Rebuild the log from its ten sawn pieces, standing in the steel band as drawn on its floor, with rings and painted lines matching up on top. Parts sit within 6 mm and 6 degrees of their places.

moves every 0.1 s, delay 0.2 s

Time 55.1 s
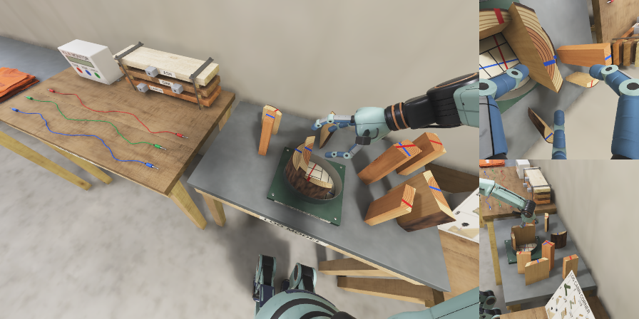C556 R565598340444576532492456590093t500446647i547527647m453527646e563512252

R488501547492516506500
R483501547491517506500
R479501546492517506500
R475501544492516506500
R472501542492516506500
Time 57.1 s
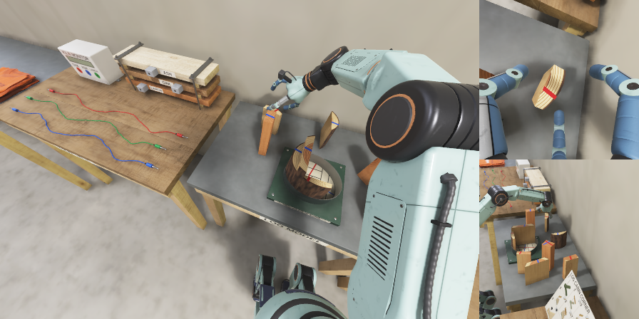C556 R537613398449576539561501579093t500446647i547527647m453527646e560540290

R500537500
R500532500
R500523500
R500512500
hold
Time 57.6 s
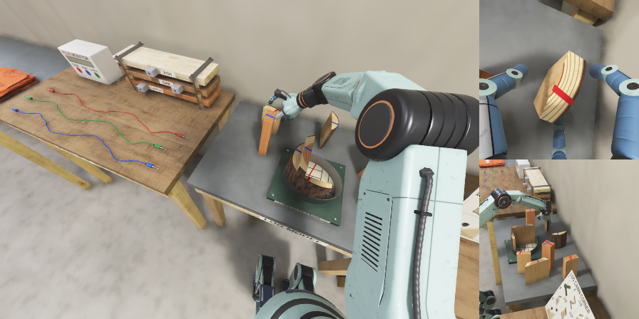C556 R537630398449576539562501579093t500446647i547527647m453527646e560545294

hold
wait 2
Rt500511500i490495500m509494500
Rt500516501i489494500m512493500
Rt500514502m512493500
Rt500513502i495497500m511494501
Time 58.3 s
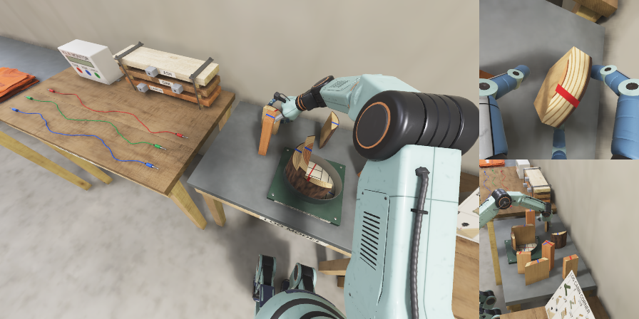C556 R537632398449576540562501579084t500451647i543525647m457525646e560546295

Rt500514500m509495500
Rt500516499m507496500
Rt500517498
hold
Rt500509498m503498500
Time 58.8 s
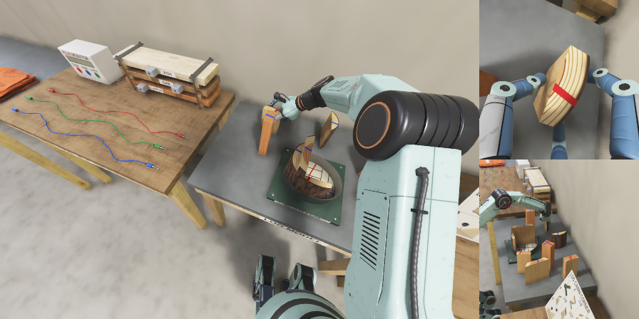C556 R537632398449576540562501579052t500474648i536521647m471517647e560546295

Rt500512496i499497499m504496499
Rt500514495i499495499m504494499
Rt500516493i498493499m505491498
R501499499t500517492i497491499m505488497
R504493495500499500500t500518491i496489498m505485496
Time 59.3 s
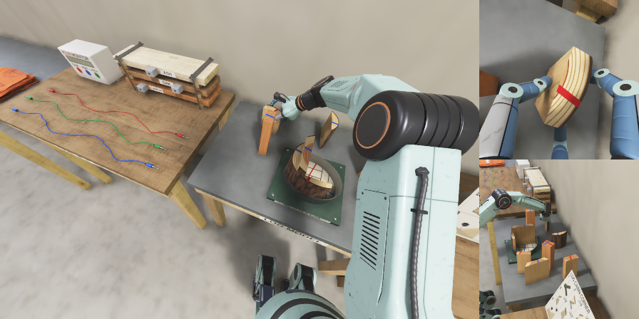C556 R537632398449576539562501579048t500481648i537523647m472520647e560546295

R508485489500498500500
R513476482500498500500
R517469477500497500500
R520464472500496500500
R521463471500496500500
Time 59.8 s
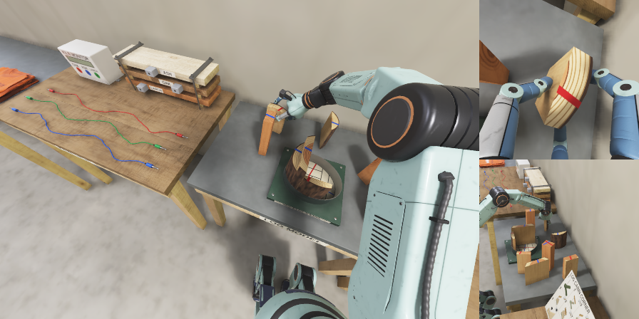C556 R542625392448576538560500580048t500482647i536523646m472519647e562541291

R522462470499496500500
R522462469499496500500
R522462469500496500500
R523463468500495500500
R523463468499495500500
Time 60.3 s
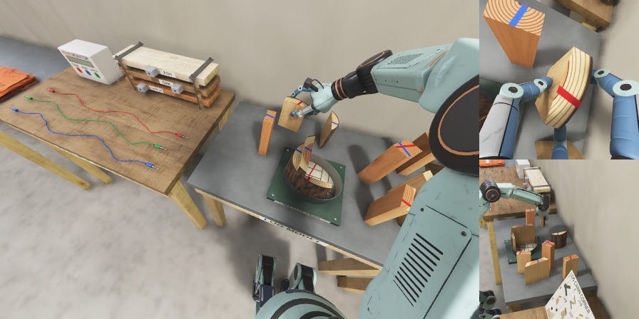C556 R553605376446576535554500584048t500482647i536523646m472519647e565527277

R524463467499495500500
R524465467499495500500
R525466466499496500500
R526469465500495500500
R525474465500495500500
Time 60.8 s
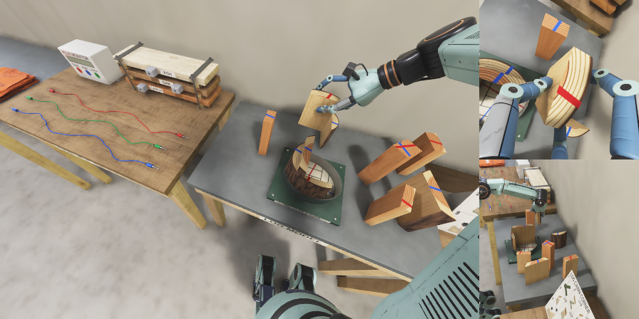C556 R566585358443576530547500588048t500482647i536523646m472519647e566518263

R522492470499496500500
R516513478499497500500
R509522488
R504521496
R501513499500499500500
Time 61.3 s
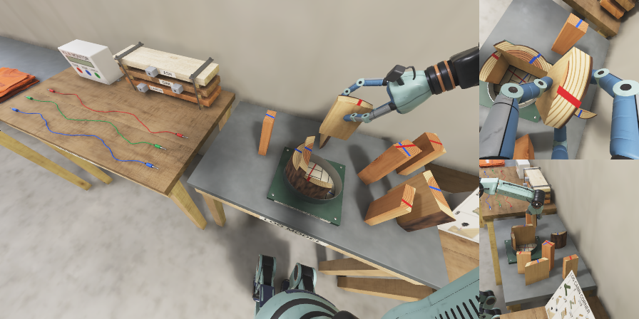C556 R576581343441576526541500591048t500482647i536523646m472519647e567514255

hold
hold
hold
R499503499500502499500
R499508498500503498500
R499510498
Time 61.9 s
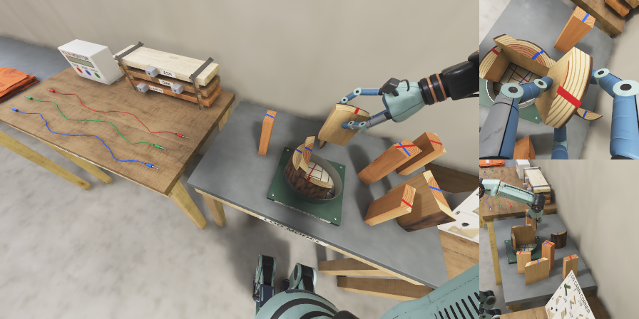C556 R577586342441576526540500592048t500482647i536523646m472519647e568515256

R500514499
R500525500
R499536501
R498540501
R499542500
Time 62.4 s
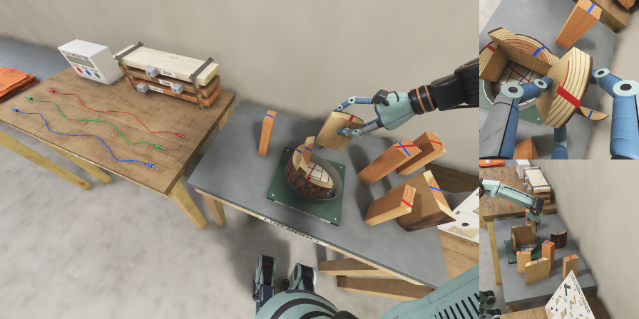C556 R577592342443577527543499591048t500482647i537523646m472519647e568515257

R499542500
R499540500
R499532501501501500500
R500523502502501500500
R500517501503500500500
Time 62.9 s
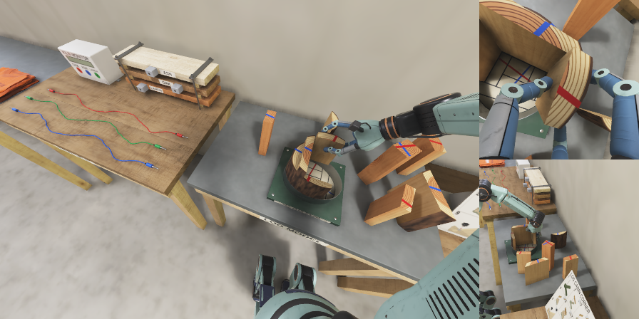C556 R576616342442577527542500591048t500482647i536523646m472519647e572520264

R499514501
R500511500501500500500
R500508500501500500500t500501499i499497500m501496499
R500506501t500502498i498495500m501493499
R500505501t500504498i498493501m502491499
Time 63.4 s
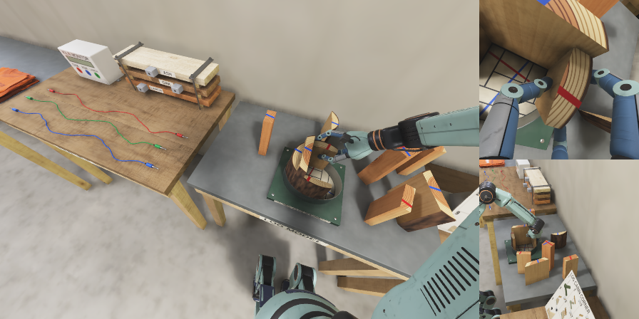C556 R576626343442576530543497590048t500482647i536523646m472519647e574523268

Rt500508497i497492501m503489499
Rt500512496i496491500m503489499
Rt500516494i495491498m503489498
hold
Rt500490500i504502500m496502500
